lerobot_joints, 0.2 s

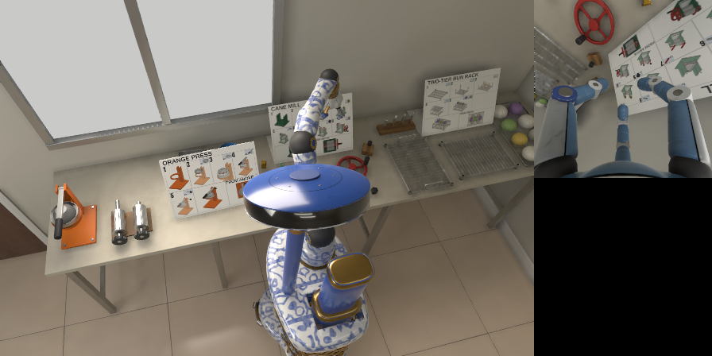R joints -11 39 -57 66 25 74 -58, 586 -246 333, 13 -27 -95, 94 35 3, 48, tips 0 -32 147, 28 16 147, -28 16 147. Torso joints 535. Base. Camera -529 365 1621, 55 -15 -83, -26 -97 0
{"j1.pos": -10.5, "j2.pos": 39.4, "j3.pos": -56.8, "j4.pos": 66.1, "j5.pos": 24.6, "j6.pos": 73.9, "j7.pos": -58.4, "grip.pos": 34, "thumb_x.pos": 0.0, "thumb_y.pos": -31.7, "thumb_z.pos": 146.6, "index_x.pos": 27.9, "index_y.pos": 16.1, "index_z.pos": 146.7, "middle_x.pos": -27.6, "middle_y.pos": 15.9, "middle_z.pos": 146.7, "t1.pos": 535.4, "forward.pos": 0.0, "left.pos": 0.0, "turn_left.pos": 0.0}

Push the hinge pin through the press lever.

{"j1.pos": -9.2, "j2.pos": 40.5, "j3.pos": -56.4, "j4.pos": 66.8, "j5.pos": 24.7, "j6.pos": 72.1, "j7.pos": -59.1, "grip.pos": 34, "thumb_x.pos": 0.0, "thumb_y.pos": -31.7, "thumb_z.pos": 146.6, "index_x.pos": 27.8, "index_y.pos": 16.0, "index_z.pos": 146.8, "middle_x.pos": -27.7, "middle_y.pos": 15.9, "middle_z.pos": 146.6, "t1.pos": 535.4, "forward.pos": 0.0, "left.pos": -0.1, "turn_left.pos": 0.0}
